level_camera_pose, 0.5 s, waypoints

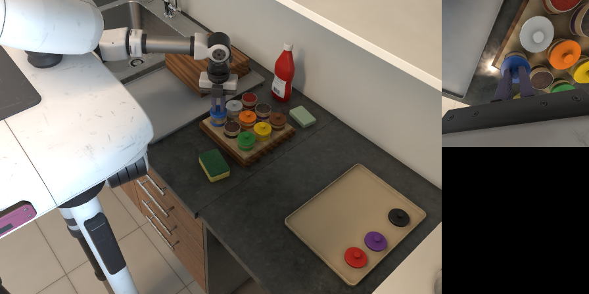R -1 853 930, 0 100 -1, 99 0 -11, 14. Base. Camera 951, 1 75 67, 100 -1 0
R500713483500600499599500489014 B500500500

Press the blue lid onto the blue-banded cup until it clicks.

R500718483500600500599500489000
